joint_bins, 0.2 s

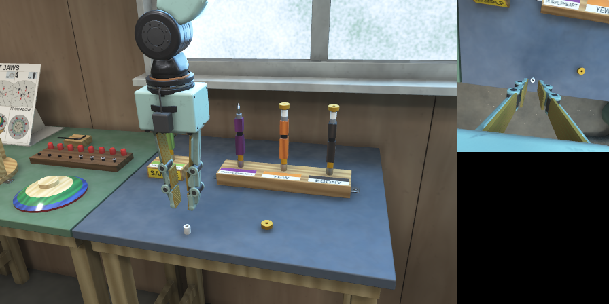R joints -4 48 93 -1 40 95, 873 57 94, 0 -1 -100, -100 2 0, 29. Torso joints 156. Base. Camera 562 721 515, 27 -87 -41, -96 -28 -5

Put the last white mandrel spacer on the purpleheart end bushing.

128 128 128 128 128 128 42 128 128 128 128
